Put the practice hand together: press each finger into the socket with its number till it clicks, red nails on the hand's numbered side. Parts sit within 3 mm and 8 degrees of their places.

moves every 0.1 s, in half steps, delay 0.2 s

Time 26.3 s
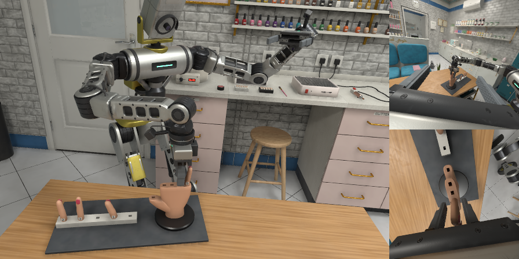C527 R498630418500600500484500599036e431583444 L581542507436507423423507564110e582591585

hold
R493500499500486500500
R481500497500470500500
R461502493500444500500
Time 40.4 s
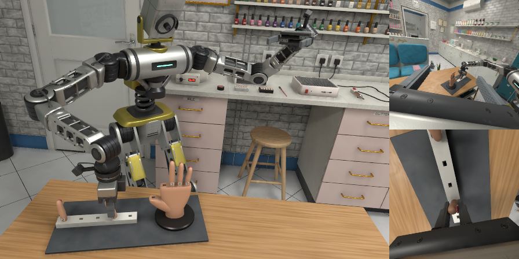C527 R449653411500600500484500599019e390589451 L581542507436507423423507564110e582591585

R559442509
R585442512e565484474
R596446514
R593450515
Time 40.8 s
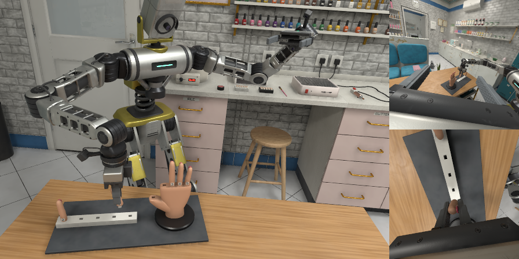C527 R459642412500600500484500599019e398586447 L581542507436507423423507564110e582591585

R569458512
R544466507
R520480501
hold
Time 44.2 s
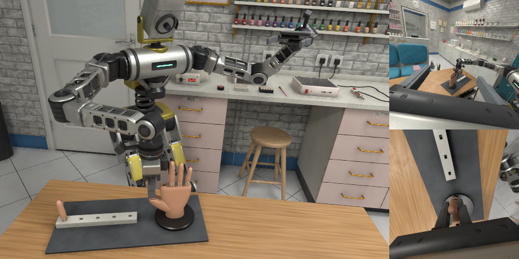C527 R478641415500600499484501599019e412587445 L581542507436507423423507564110e582591585

hold
hold
R500498500502500501517
R500500500
hold
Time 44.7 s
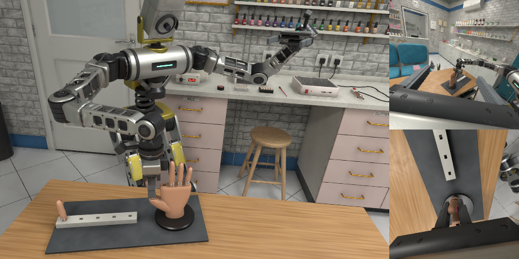C527 R478640415500600499484501599027e412587445 L581542507436507423423507564110e582591585

R499502502
hold
hold
hold
R489502498
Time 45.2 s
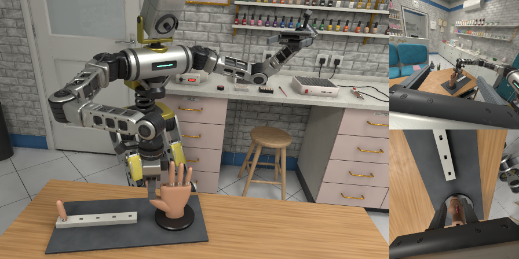C527 R478640415500600500484500599036e412587445 L581542507436507423423507564110e582591585

R473502495
R447502491
R423502489
R402502484
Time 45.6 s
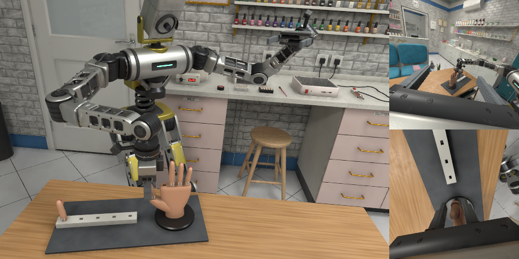C527 R469641414500600500484500599036e407587445 L581542507436507423423507564110e582591585

R389500481500500500509
R387502481
R387502481
R385502483
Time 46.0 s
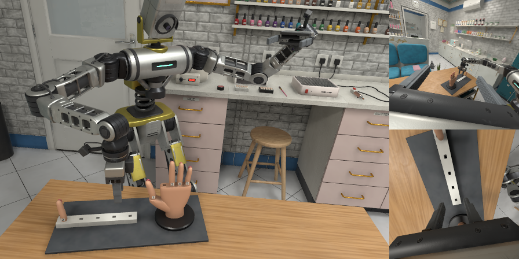C527 R446641410500600500484500599045e389585451 L581542507436507423423507564110e582591585

R387502481
R398502483
R412502485
R440502490
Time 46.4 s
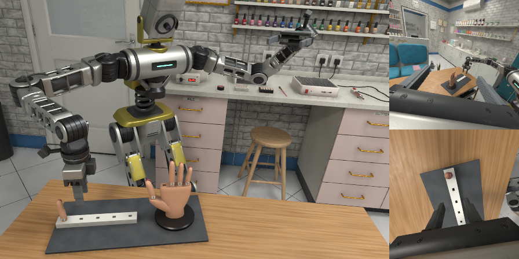C527 R425642407500600500484500599045e375582459 L581542507436507423423507564110e582591585

R463502494
R481500497
hold
hold
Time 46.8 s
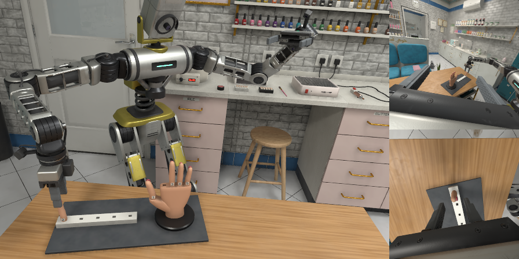C527 R415642405500600500484500599045e371581462 L581542507436507423423507564110e582591585

hold
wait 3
R503522500
R503544500
R500556500
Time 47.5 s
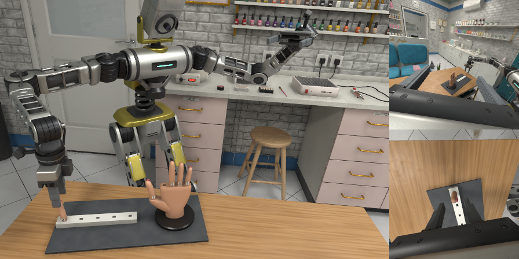C527 R415645405500600500484500599045e371581462 L581542507436507423423507564110e582591585

R500556500500500500489
R499546502
R499532502
R500514500
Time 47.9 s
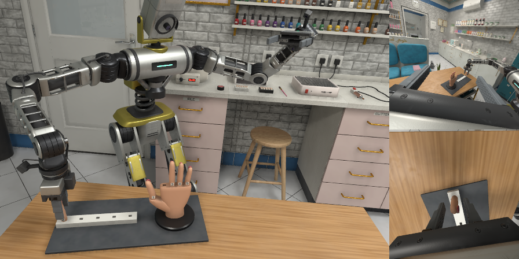C527 R415656405500600500484500599034e373583461 L581542507436507423423507564110e582591585

hold
R500500500
R500500500500500500466
hold
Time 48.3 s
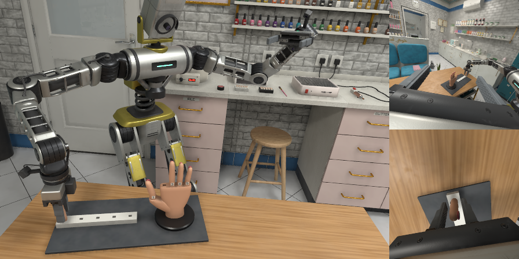C527 R415657405500600500484500599034e373584461 L581542507436507423423507564110e582591585

hold
hold
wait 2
R500480500
R503458500
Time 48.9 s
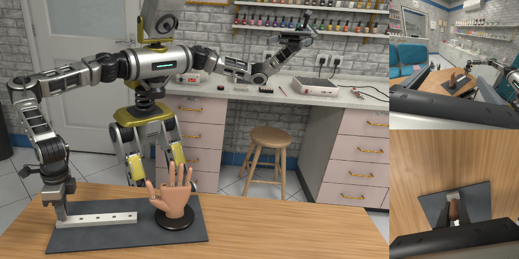C527 R415657405500600500484500599016e373584461 L581542507436507423423507564110e582591585

R511444502
R526442504
R549438508e515490486
R572436512e528492477
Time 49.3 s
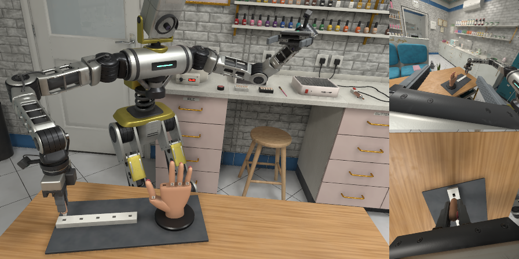C527 R419644406500600500484500599016e372582461 L581542507436507423423507564110e582591585

R593436515
R605438517
R608440516
R608442516
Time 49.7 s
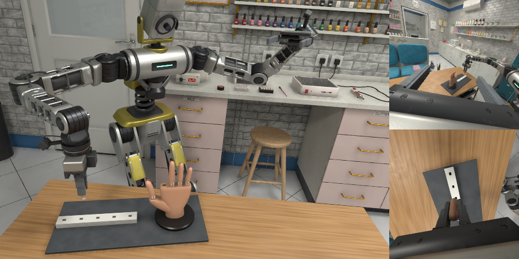C527 R440630409499600500484500599016e381581454 L581542507436507423423507564110e582591585

R608450516
R608458516
R608470516
R608482516
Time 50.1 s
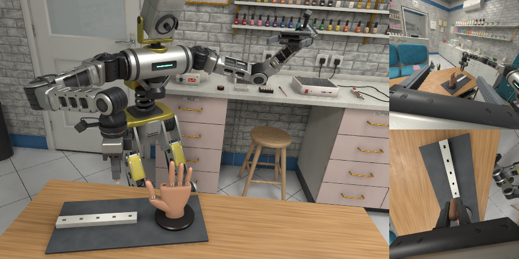C527 R460621412499600500484500599016e399580446 L581542507436507423423507564110e582591585

R598494516
R582500513
R556502509
R534504506
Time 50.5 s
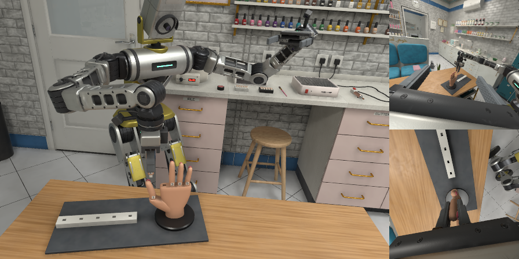C527 R481619416499600500484500599016e417579443 L581542507436507423423507564110e582591585

R517502502
hold
R500500500
hold
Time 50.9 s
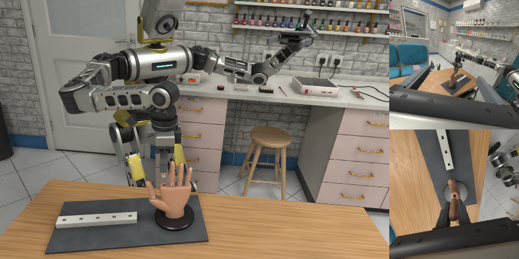C527 R486619416500600500484500599016e421579443 L581542507436507423423507564110e582591585

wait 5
R502512501
R504524501
R503530500
R502528501
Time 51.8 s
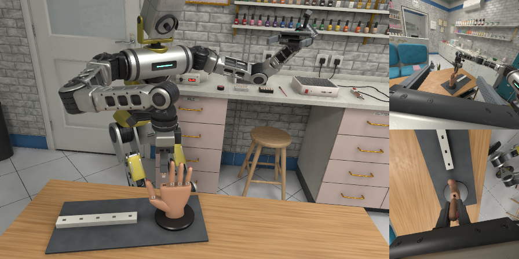C527 R487622417500600500484500599016e421580443 L581542507436507423423507564110e582592585

R499522502
R500516500
R500514500e497500500
R500512500e497498500
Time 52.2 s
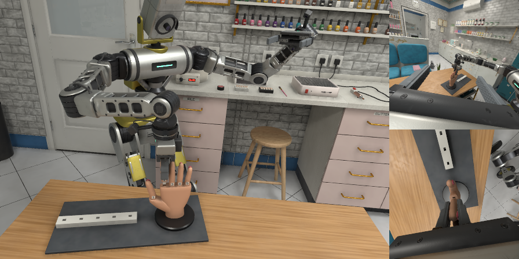C527 R487626417500600500484500599016e421583444 L581542507436507423423507564110e582591585

R500506500
hold
hold
hold
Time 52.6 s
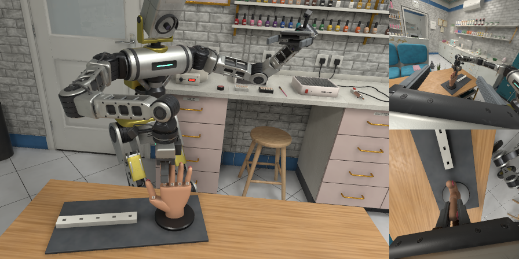C527 R487628417500600500484500599016e421582444 L581542507436507423423507564110e582591585

R500510500
R500520500
R500522500
R498528499
R498528499
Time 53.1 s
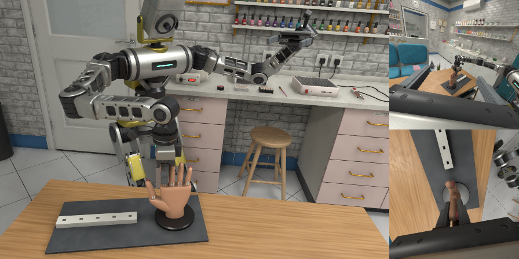C527 R487629417500600500484500599016e420583444 L581542507436507423423507564110e582591585

hold
hold
R500518500
R500508500
R500502500
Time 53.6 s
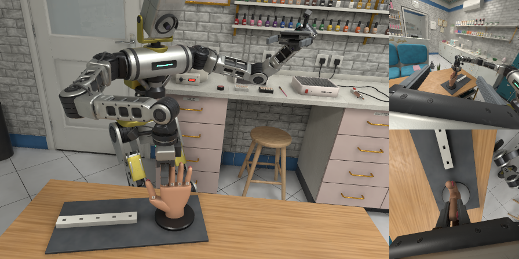C527 R487630417500600500484500599016e421583444 L581542508436507423423507564110e582591585

R500496500
hold
hold
hold
R500498500500500500520
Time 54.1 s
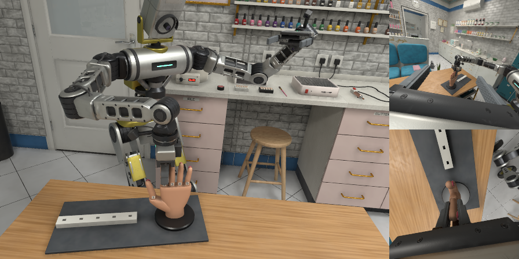C527 R487630417500600500484500599016e421583444 L581542507436507423423507564110e582591585

R500500500
hold
hold
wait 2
R500490500
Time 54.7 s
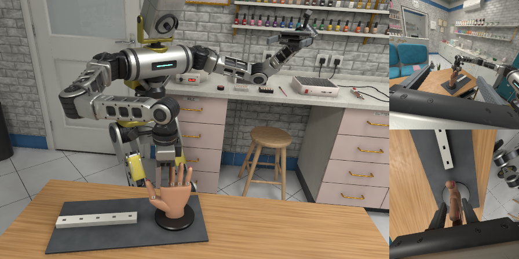C527 R487630417500600500484500599036e421583444 L581542507436507423423507564110e582591585

R500476500
R500456500
R500440500
R500428500
R499430502500498500534
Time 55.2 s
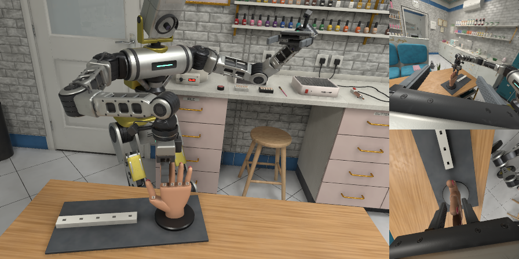C527 R487621417500600500484500599036e421579443 L581542507436507423423507564110e582591585

R493456502496492502500
R486486504490482505500
R475498507482464511500e476484500
R468498512474448517500e461474503
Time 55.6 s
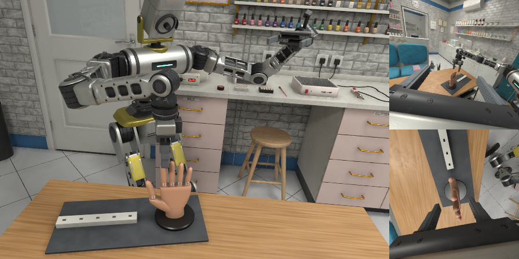C527 R486611417499600498480502598070e421575443 L581542507436507423423507564110e582591585

R468496515469438518500
R474498515467434519500
R483500514466432521500
R494500516466432521500
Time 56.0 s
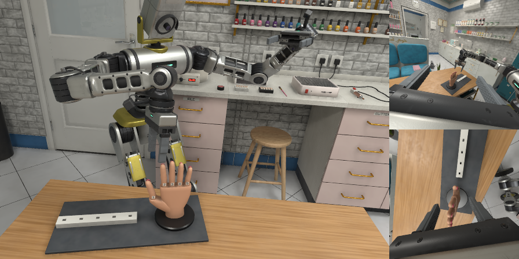C527 R479610420492596472437517576070e413571444 L581542507436507423424507564110e582591585

R506502521466432521500
R515506526466432521500
R521510534467432519500
R527514542467434519500e497500500
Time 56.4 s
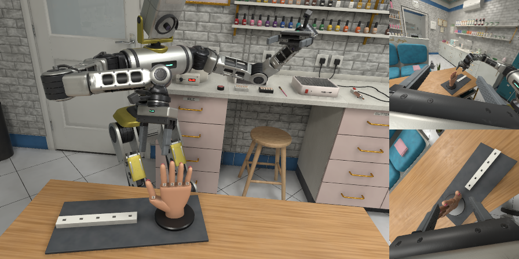C527 R480611425500584445406518528070e408571444 L581542507436507423424507564110e582591585

R531518550469438521500e507496498
R531518553471442518500
R523516544480458511500
R514512530489474506500
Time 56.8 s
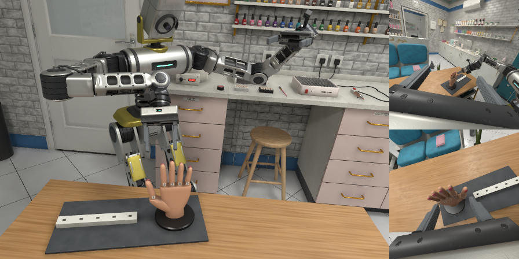C527 R486614435519570431403505478070e409571444 L581542507436507423423507564110e582592585

R507506514495488503500
hold
hold
hold
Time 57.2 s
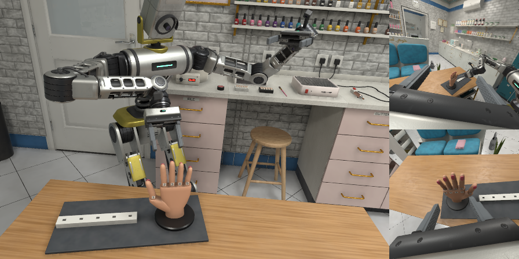C527 R488616439525567430406500466070e410572444 L581542507436507423423507564110e582591585

hold
hold
hold
hold
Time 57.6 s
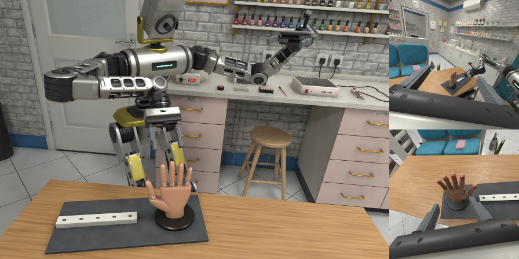C527 R488616439525567430406500467070e410572444 L581542507436507423423507564110e582591585

hold
hold
hold
hold
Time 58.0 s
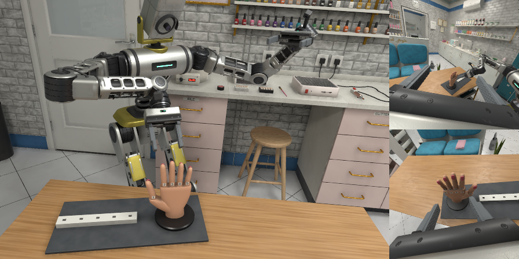C527 R488616439525567430406500467070e410572444 L581542507436507423423507564110e582591585

done
